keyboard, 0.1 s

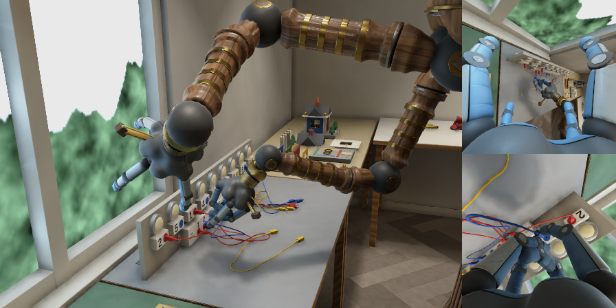R -77 608 1279, -63 77 10, -76 -64 12, 0, tips 0 18 152, 18 -1 179, 0 -24 110, -9 1 175. L -170 309 955, -33 51 79, -47 -82 33, 195, tips 0 110 179, 110 0 179, 0 -110 179, -110 0 179. Base. Camera 747, -1 29 96, 100 3 0

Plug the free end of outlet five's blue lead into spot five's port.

R> a12 f6 w6 e3
